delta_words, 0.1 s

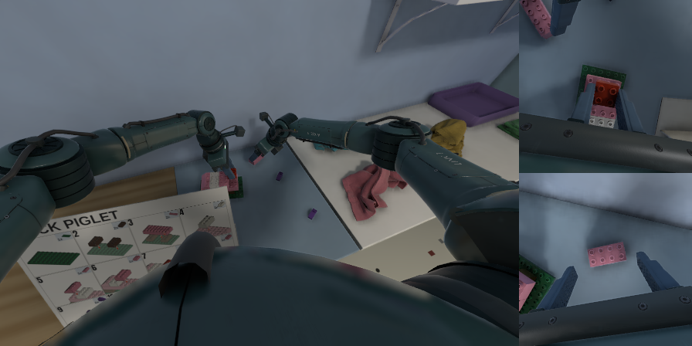R 4 546 565, -38 86 33, 66 0 75, 87. L -96 507 433, 28 96 3, 12 -1 -99, 30. Base. Head -15 50. Camera 1365, 0 77 64, 100 0 0

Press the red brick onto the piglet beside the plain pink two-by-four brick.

R right 0 L right 0 tipaway 0 close 29 B500500500 E501499
